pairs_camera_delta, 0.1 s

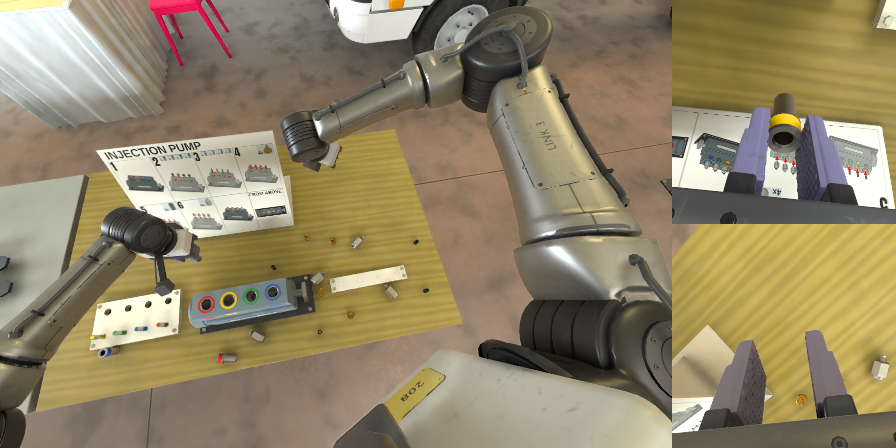R -26 -177 633, 20 -8 98, 91 39 -16, 33. L -374 75 618, 0 37 93, -100 8 -3, 23. Base. Camera 787, 0 -38 -93

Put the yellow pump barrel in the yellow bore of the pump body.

R: position x=+0 y=+0 z=+0 | L: position x=+36 y=+22 z=-37 rotation rx=-0.3 ry=+0.2 rz=-0.1 grip=-23 | base forward=+0 left=+0 turn_left=+0.0
